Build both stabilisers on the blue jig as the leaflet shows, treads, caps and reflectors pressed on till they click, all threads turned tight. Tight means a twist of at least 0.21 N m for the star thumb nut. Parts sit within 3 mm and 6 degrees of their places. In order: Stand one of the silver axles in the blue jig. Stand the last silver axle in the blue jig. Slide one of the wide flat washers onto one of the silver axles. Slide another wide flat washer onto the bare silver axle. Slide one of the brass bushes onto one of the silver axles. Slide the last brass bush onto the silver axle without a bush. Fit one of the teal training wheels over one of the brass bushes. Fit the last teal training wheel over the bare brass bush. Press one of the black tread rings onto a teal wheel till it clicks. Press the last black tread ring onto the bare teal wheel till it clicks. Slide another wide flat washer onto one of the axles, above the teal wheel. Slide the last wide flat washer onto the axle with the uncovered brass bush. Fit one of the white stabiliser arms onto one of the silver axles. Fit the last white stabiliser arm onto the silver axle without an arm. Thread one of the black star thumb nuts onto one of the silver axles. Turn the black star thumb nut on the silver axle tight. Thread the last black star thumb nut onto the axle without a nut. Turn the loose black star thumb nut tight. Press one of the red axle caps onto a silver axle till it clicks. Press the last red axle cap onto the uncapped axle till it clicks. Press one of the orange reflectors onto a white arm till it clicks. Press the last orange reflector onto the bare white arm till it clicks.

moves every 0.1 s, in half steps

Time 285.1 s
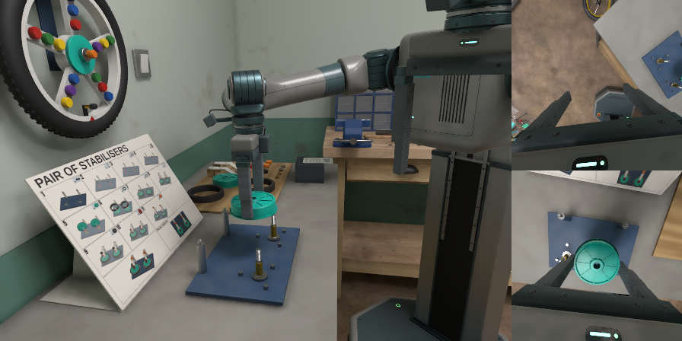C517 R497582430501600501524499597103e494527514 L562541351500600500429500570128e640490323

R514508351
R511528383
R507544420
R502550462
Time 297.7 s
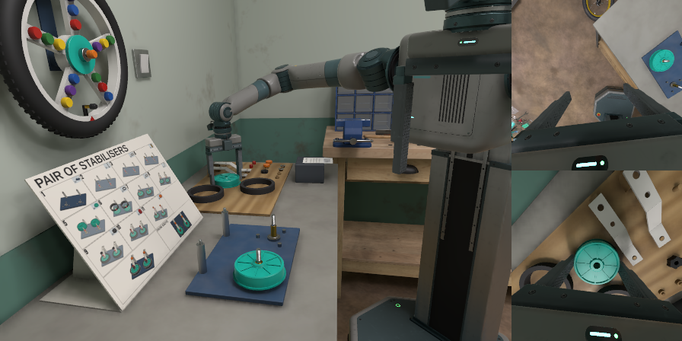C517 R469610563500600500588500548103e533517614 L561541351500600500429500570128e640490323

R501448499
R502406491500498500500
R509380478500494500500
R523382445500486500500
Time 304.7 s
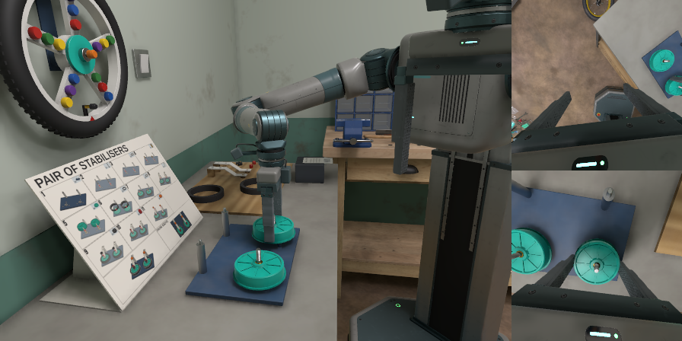C517 R508605448500600500523500597103e496541532 L562541351500600500429500570128e640490323

R501512501
R501512501
R501508501
R501498501
hold
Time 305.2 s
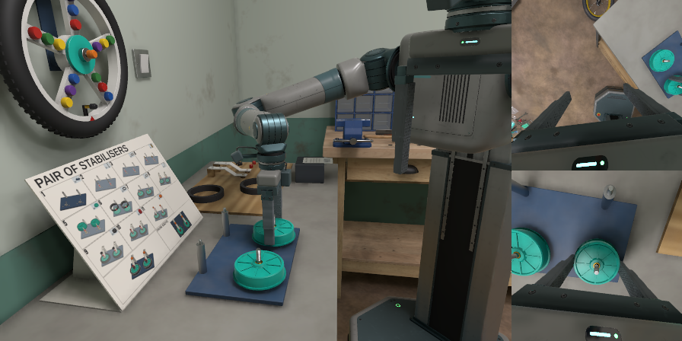C517 R508607448500600500523500597103e496542532 L562541351500600500429500570128e640489323

hold
hold
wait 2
R501498501500500500515
hold
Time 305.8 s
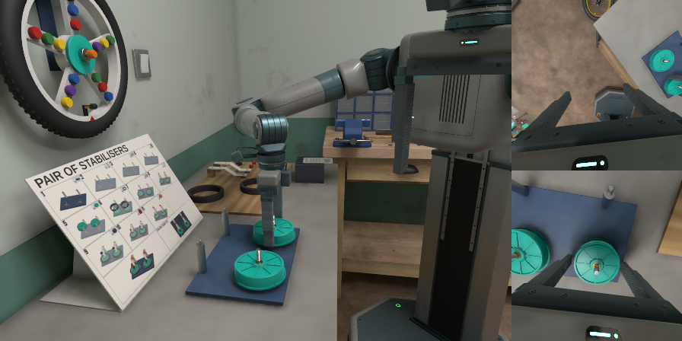C517 R508607448500600500523500597118e496542532 L562541351500600500429500570128e640490323

hold
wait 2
R501484501
R501462501
R499426507
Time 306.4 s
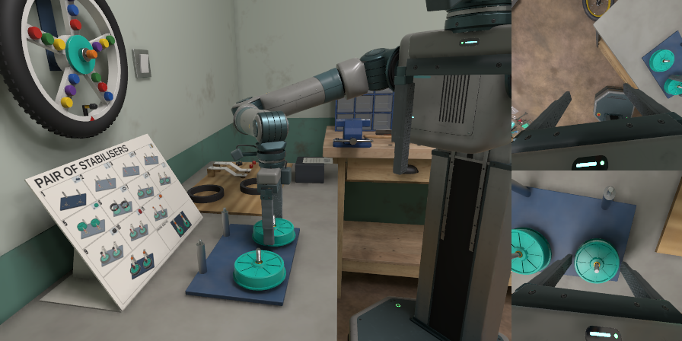C517 R508604448500600500523500597118e496541531 L562541351500600500429500570128e640490323

R495394514
R480396544
R459422581500500500460
R441458616500500500460
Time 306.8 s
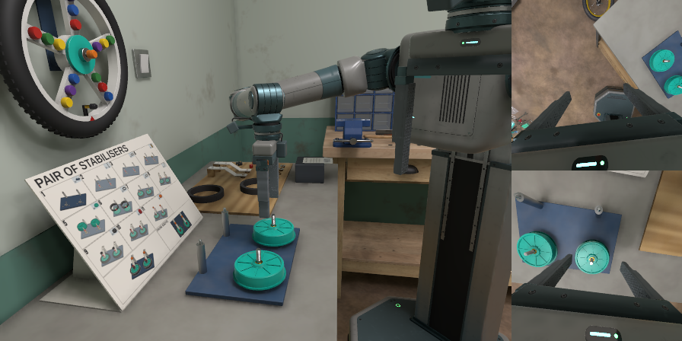C517 R505589453500600500523500597110e494532537 L562541350500600500429500570128e640490323

R432482635500500500460e517476634
R428496640500500500460e525478639
R428502640500500500460e534480636
R428504640501500499488e539480627
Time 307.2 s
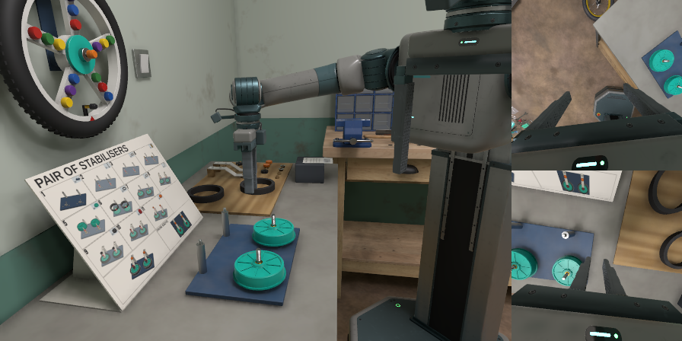C517 R495587474500600499523501597030e498528561 L562541351500600500429500570128e640490323

R428502640
R429502638
R429502638501500501500
R429502638
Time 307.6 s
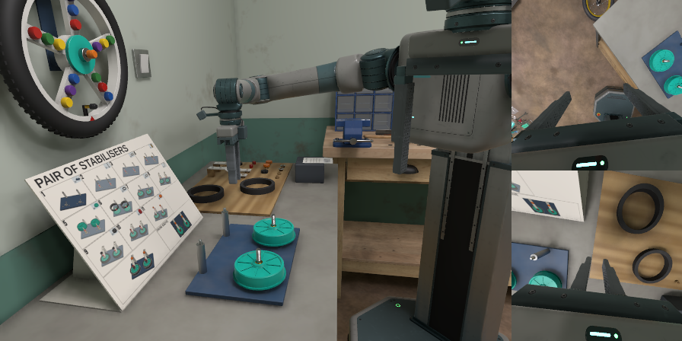C517 R482587497501600500523500597028e506525581 L562541351500600500429500570128e640489323

R428502640
R428502640
R429502638
R430508634
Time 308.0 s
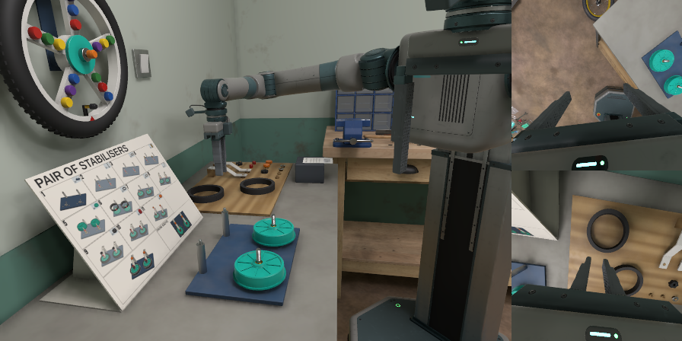C517 R469588521500600500523500597028e515522595 L561541351500600500429500570128e640489323

R433520628
R446534605
R463546574e512502514
R481548542e504504504
